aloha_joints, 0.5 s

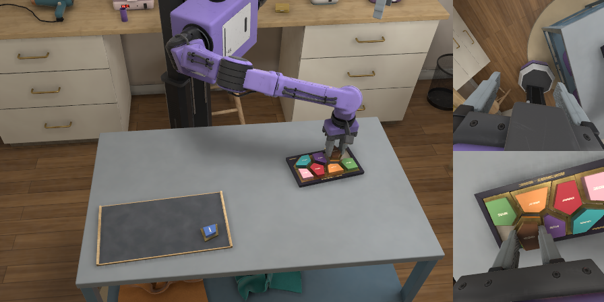R joints 109 28 55 69 91 89 53, 600 -207 50, 0 0 -100, -73 -68 0, 34. L joints 149 1 10 56 33 -116 46, 551 211 340, 0 0 -100, 1 -100 0, 94. Torso joints 685. Base. Camera 821 -1256 1078, -36 60 -71, 86 51 0
[2.601, 0.024, 0.166, 0.970, 0.573, -2.029, 0.809, 1.00, 1.910, 0.481, 0.968, 1.198, 1.581, 1.557, 0.922, 0.36, 0.685, 0.000, 0.000, 0.000]

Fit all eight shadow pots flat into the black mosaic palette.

[2.601, 0.024, 0.166, 0.970, 0.573, -2.029, 0.809, 1.00, 1.888, 0.482, 0.969, 1.206, 1.577, 1.527, 0.935, 0.30, 0.685, 0.000, 0.000, 0.000]
